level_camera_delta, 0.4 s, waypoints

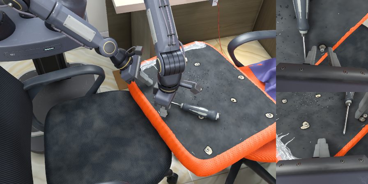R 39 815 738, 68 73 -9, -13 0 -99, 0. L 93 806 602, 0 100 0, -42 0 -91, 30. Camera 1470, 0 76 65, 100 0 0

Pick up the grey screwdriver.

R500502499500500500500 L508451500500500499507
